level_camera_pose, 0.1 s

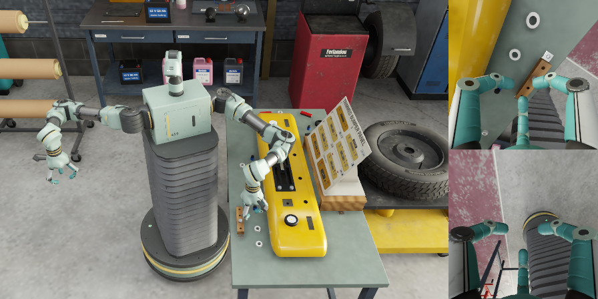R -699 1254 1258, 0 100 0, 49 0 87, 54, tips 0 -35 136, 30 17 136, -30 17 136. L 135 1294 1102, 0 100 0, -48 0 -88, 34, tips 0 25 133, 21 -12 132, -21 -12 133. Base. Camera 1382, 1 65 76, 100 -2 0
R325814564500600500549500587054t500500500i500500500m500500500 L534824525500600500452500412034t500500500i500500500m500500500 B500500500

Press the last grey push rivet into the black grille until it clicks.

R325814565500600500549500587054t500499500 L525832527500600500452500412034m499499500
